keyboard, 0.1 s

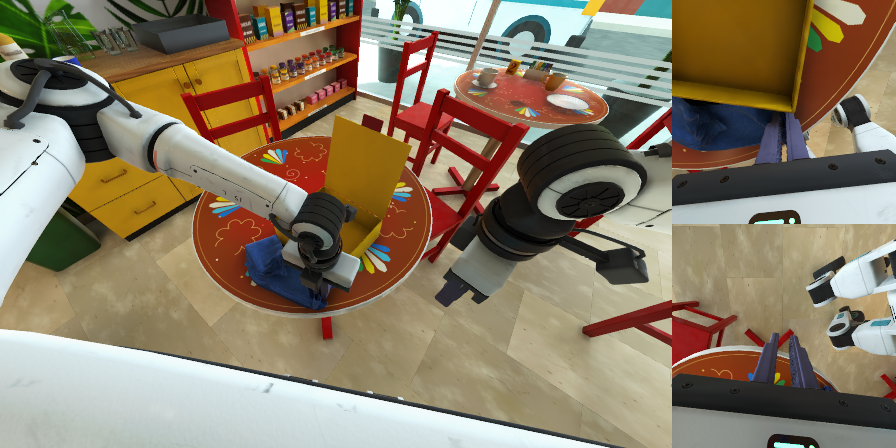R 195 378 148, 0 100 0, -73 0 -68, 17. L -32 491 197, -4 100 3, 91 5 -41, 7. Base. Head 9 52. Camera 1257, 0 78 62, 100 0 0

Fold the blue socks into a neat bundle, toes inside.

L> x1
